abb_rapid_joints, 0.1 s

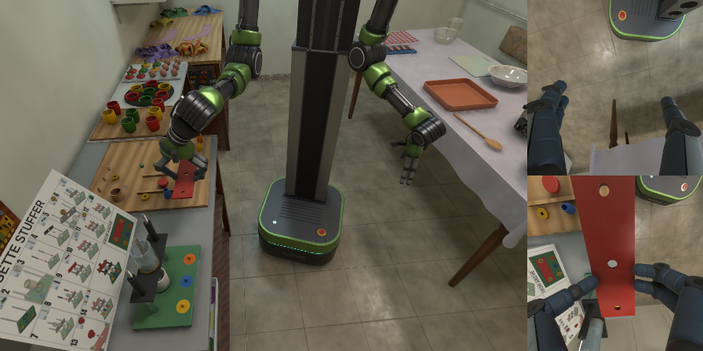R joints 1 17 83 -37 -85 -112, 598 -298 211, 0 0 -100, -33 94 0, 43, tips 0 -30 129, 12 30 131, -12 30 131. L joints 47 -18 90 -28 -100 -45, 171 390 24, 0 0 -100, -100 0 0, 126, tips 0 75 145, 12 -74 147, -12 -74 147. Torso joints 816. Base. Camera 1110 92 809, -68 -20 -70, -27 96 -2
T_ROB_R: MoveAbsJ [1.1,17.5,82.7,-37.3,-84.9,-112.2], vmax, fine, tool0;
T_ROB_R: g_MoveTo 42.9;
T_ROB_R: Set_thumb [0.0,-29.9,129.2];
T_ROB_R: Set_index [11.5,30.1,131.2];
T_ROB_R: Set_middle [-11.5,30.1,131.0];
T_ROB_L: MoveAbsJ [46.8,-18.1,90.0,-28.2,-100.4,-44.7], vmax, fine, tool0;
T_ROB_L: g_MoveTo 126.1;
T_ROB_L: Set_thumb [0.0,75.2,145.4];
T_ROB_L: Set_index [11.5,-74.1,146.5];
T_ROB_L: Set_middle [-11.5,-74.1,146.5];
Set_torso [815.9];
Set_base [0.0,0.0,0.0];

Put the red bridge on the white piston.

T_ROB_R: MoveAbsJ [-1.4,26.0,77.1,-37.8,-88.9,-111.4], vmax, fine, tool0;
T_ROB_R: g_MoveTo 28.4;
T_ROB_R: Set_thumb [0.0,-11.9,120.2];
T_ROB_R: Set_index [11.5,16.1,125.2];
T_ROB_R: Set_middle [-11.5,16.1,126.0];
T_ROB_L: MoveAbsJ [46.9,-18.1,90.0,-28.2,-100.4,-44.8], vmax, fine, tool0;
Set_base [0.1,0.0,0.0];
